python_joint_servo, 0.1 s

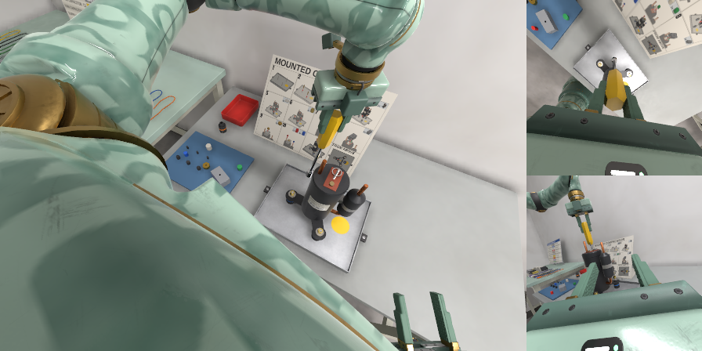R joints -34 11 3 113 150 -62 74, 293 -161 215, 68 69 25, 71 -70 1, 60. L joints 103 40 -96 114 127 -108 -23, 424 164 339, 5 5 -100, 77 -64 0, 28. Torso joints 404. Base. Head 44 59. Camera 94 48 665, 37 36 -86, 69 -72 0
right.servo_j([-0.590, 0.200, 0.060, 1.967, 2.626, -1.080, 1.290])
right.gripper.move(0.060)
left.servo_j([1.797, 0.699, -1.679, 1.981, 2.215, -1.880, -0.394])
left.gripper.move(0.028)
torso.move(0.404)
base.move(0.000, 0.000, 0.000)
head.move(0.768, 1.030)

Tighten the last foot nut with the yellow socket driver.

right.servo_j([-0.591, 0.200, 0.061, 1.967, 2.627, -1.082, 1.290])
left.servo_j([1.801, 0.541, -1.691, 1.825, 2.185, -1.840, -0.262])
left.gripper.move(0.018)
head.move(0.766, 1.029)
